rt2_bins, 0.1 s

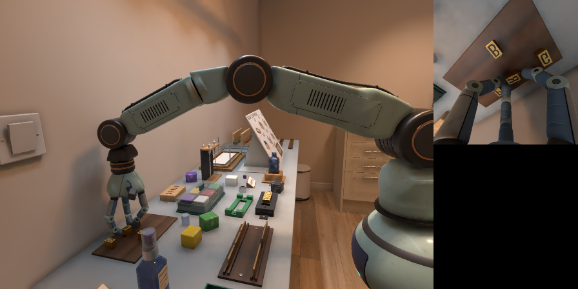R 634 162 32, -1 -1 -100, 93 37 -1, 23, tips 0 -10 146, 35 20 146, -8 5 146. Base. Camera 179 640 369, 37 -91 -20, -93 -36 -4

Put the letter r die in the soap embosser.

0 128 128 128 128 128 128 214 128 128 128 128 128 128 127 127 129 128 128 128
